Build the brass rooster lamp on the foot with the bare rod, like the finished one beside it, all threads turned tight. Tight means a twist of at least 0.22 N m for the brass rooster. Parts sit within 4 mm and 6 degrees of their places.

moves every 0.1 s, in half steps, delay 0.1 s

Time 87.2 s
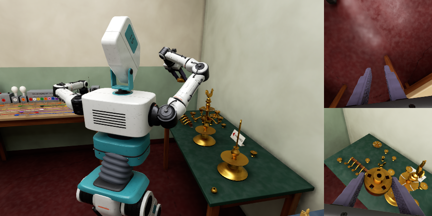C520 R541566581551571549570500428066e553538492 L348651622502600508405499533032e340579542

R496498504 L498502500 B491500493
B499500495
B504500490
B505500480
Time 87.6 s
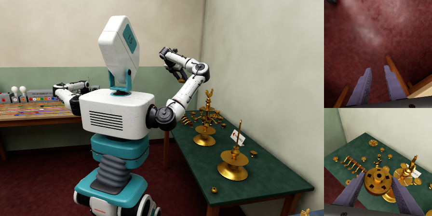C520 R543566578552571548568500426066e552538488 L351652622503600508406500535032e341579542

R504498496 L502498500 B506500470
L502498500 B507499461
R502498498 B509499453
L502500500 B510499445
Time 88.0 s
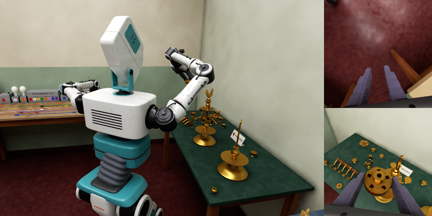C520 R558566568557571542559500419066e557538478 L373652635504600508411500545032e353579557

L502500500 B512500438
B513500433
B514499428
R500498498 L500500500 B515498424
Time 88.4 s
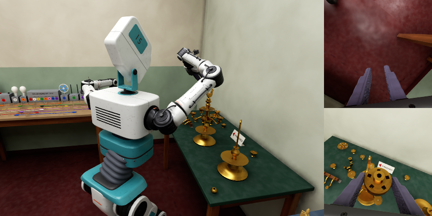C520 R581566549564571529542500409066e563538460 L413652651505600507422500562032e378579578

L502498500 B516499421
B516499420
B516499419
B516499419
